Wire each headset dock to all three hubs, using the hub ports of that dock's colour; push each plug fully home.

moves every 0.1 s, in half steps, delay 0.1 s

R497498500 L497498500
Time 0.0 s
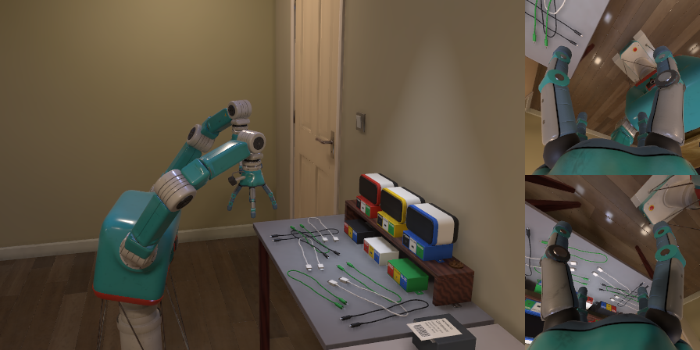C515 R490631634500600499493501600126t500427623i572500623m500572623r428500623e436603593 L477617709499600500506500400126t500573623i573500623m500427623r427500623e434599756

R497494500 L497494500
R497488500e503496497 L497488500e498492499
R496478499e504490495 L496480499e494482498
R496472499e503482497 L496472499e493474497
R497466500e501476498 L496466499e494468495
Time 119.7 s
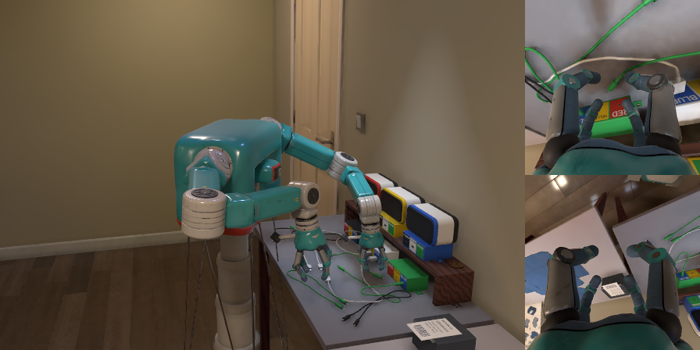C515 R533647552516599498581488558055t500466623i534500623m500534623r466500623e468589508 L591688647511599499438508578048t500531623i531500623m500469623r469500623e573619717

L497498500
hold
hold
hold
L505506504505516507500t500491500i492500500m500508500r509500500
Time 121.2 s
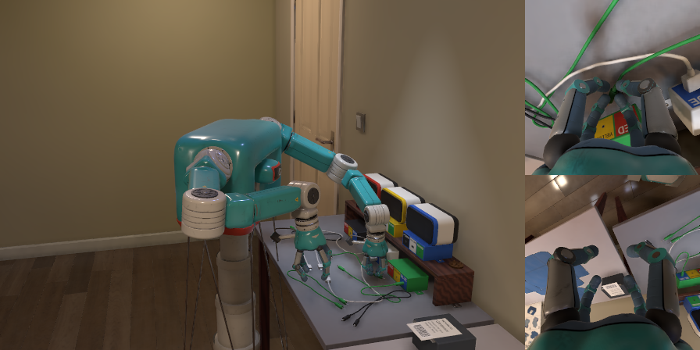C515 R533647552516599498581488558055t500466623i534500623m500534623r466500623e468589508 L593696648502600506454496589021t500518623i517500622m500483622r483500623e571620711

hold
hold
Lm500499501
hold
hold
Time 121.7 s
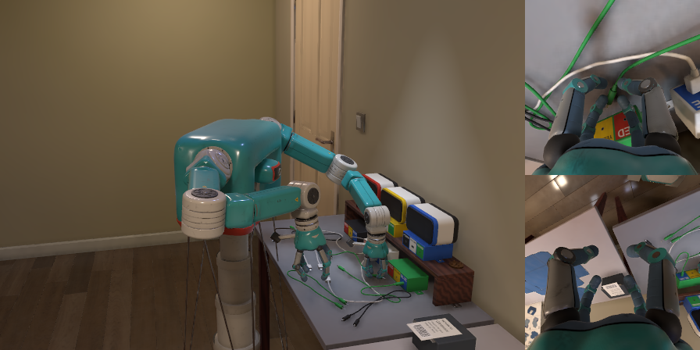C515 R533647552516599498581488558055t500466623i534500623m500534623r466500623e468589508 L593697648502600506454496589024t500519623i519500623m500481623r481500623e571621710

L502496501
hold
hold
hold
hold
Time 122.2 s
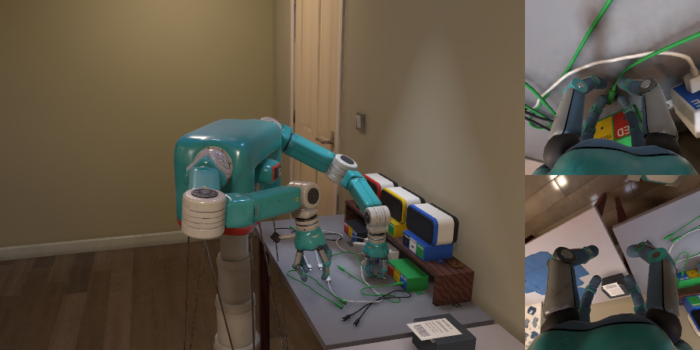C515 R533647552516599498581488558055t500466623i534500623m500534623r466500623e468589508 L594696648502600506454496589025t500519623i519500623m500481623r481500623e571621711

L497500500500492500500t500495500i496500500m500505500r505500500
L496502499498484499500
L496502499498488499500t500495500i495500500m500506500r505500500
Lt500495500i495500500m500506500r505500500
Lt500495500i495500500m500501499r501500500
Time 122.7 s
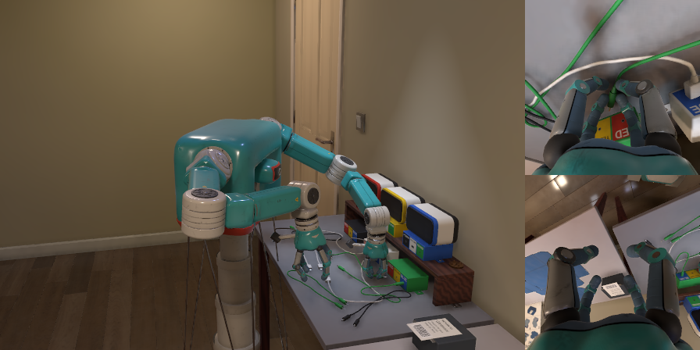C515 R533647552516599498581488558055t500466623i534500623m500534623r466500623e468589508 L593697648503600505447497585017t500515623i515500623m500485624r484500624e571621711

Lt500494499i495500500r500500499
Lt500493499i495500500
L498498499t500493499i495500500
Lt500499500i495500500
L499496502t500501499m500501500
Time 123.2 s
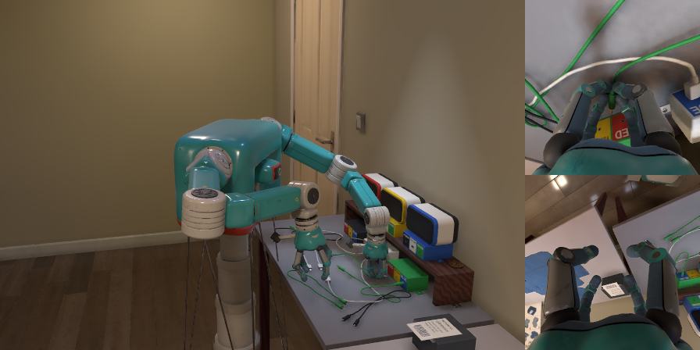C515 R533647552516599498581488558055t500466623i534500623m500534623r466500623e468589508 L593697647503600505447497585011t500509624i509500624m500484623r484500623e571621710

Lt500492496i490500495m500510496r509500496
Li491500494
hold
Lr507500497
L500498500t500494497i493500496m500508496r509500496
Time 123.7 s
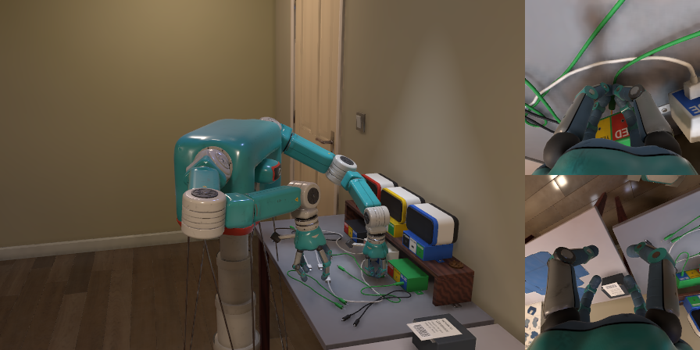C515 R533647552516599498581488558055t500466623i534500623m500534623r466500623e468589508 L593697648503600505448497585005t500506623i504500622m500487622r487500622e571621711

Lt500493496i491500495m500510495r510500495
Lt500492495i490500494m500511494r511500494
Lt500490495i488500493m500512494r513500494
Lt500490494i487500492m500513493r514500493
Lt500489493i486500491m500515492r515500492
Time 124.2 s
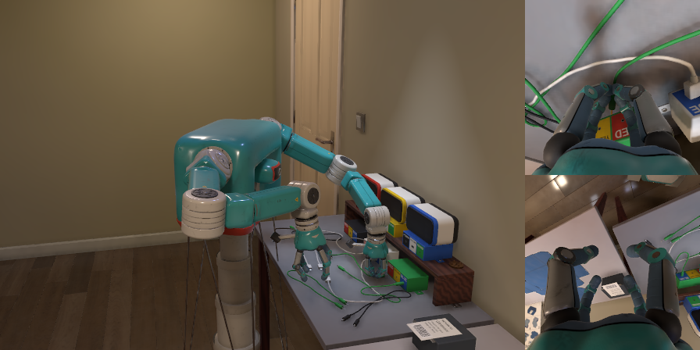C515 R533647552516599498581488558055t500466623i534500623m500534623r466500623e468589508 L593697647502600505447497585005t500506623i505500622m500488622r487500622e571621711

Lt500488493i485500490m500516491r516500491
L497500500t500487492i484500489m500517490r518500490
Lt500486491i483500488m500518489r519500489
Lt500485491i482500487m500519488r520500488
Lt500485490i481500486m500520487r521500487
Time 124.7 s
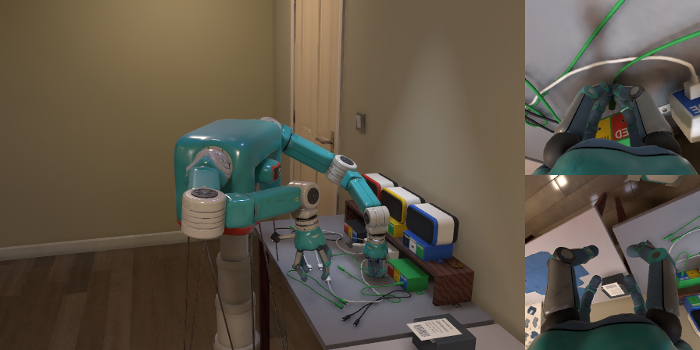C515 R533647552516599498581488558055t500466623i534500623m500534623r466500623e468589508 L593697647503600505447497585005t500506623i504500622m500488622r487500622e571621711

Lt500484489i479500485m500522486r522500486
Lt500483489i478500484m500523485r523500485
Lt500482488i477500483m500524484r524500484
L493498499497490497500i477500482m500525483r525500483
L484498497491480495500t500481487i476500481m500525482r526500482
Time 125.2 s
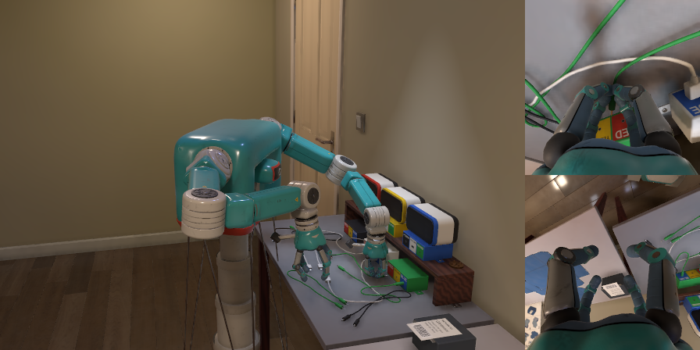C515 R533647552516599498581488558055t500466623i534500623m500534623r466500623e468589508 L593697647503600504445498584004t500506623i504500622m500488622r487500622e571622711

L481500498489478494500t500480486i475500480m500526481r527500481
L483500499492480494500t500480485i474500478m500527479r528500479
L488500498495486496500t500479484i473500477m500528478r529500478
L494502498i472500475m500529477r530500477
Lt500478483i471500474m500530476r531500476
